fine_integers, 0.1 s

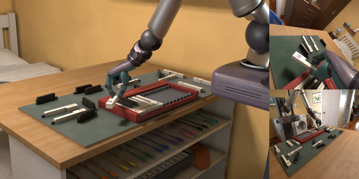R 455 265 93, 1 -1 -100, 85 53 0, 7, tips 16 36 124, 24 59 126, 6 58 125, -10 42 56, -22 42 51. Base. Camera -356 1037 496, 65 -69 -32, -72 -69 3
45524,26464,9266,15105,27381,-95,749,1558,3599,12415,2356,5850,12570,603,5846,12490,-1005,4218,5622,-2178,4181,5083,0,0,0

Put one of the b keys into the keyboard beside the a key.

45288,19424,9292,9316,29975,-50,0,1725,4896,11964,2281,5172,12314,624,5354,12308,-1052,4173,5682,-2139,4182,5073,-13,-1,2
